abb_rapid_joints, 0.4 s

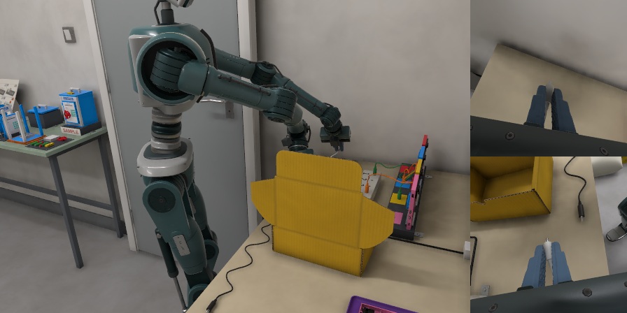R joints 68 -5 -115 59 75 -101 7, 410 -81 82, -10 -66 -75, -92 34 -18, 11. L joints 69 8 -110 38 53 -64 -62, 640 237 80, 34 48 -81, 89 -43 12, 10. Torso joints 499. Base. Camera 170 -1233 676, 3 93 -38, 100 -5 -6
T_ROB_R: MoveAbsJ [68.1,-5.3,-115.4,59.3,74.7,-100.7,7.4], vmax, fine, tool0;
T_ROB_R: g_MoveTo 10.6;
T_ROB_L: MoveAbsJ [68.9,8.4,-109.5,37.5,53.5,-64.0,-61.9], vmax, fine, tool0;
T_ROB_L: g_MoveTo 10.3;
Set_torso [499.4];
Set_base [0.0,0.0,0.0];

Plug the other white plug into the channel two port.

T_ROB_R: MoveAbsJ [73.1,-2.9,-111.0,67.1,70.5,-96.6,21.3], vmax, fine, tool0;
T_ROB_R: g_MoveTo 0.1;
T_ROB_L: MoveAbsJ [71.0,10.1,-103.9,37.8,52.8,-63.6,-43.6], vmax, fine, tool0;
T_ROB_L: g_MoveTo 0.0;
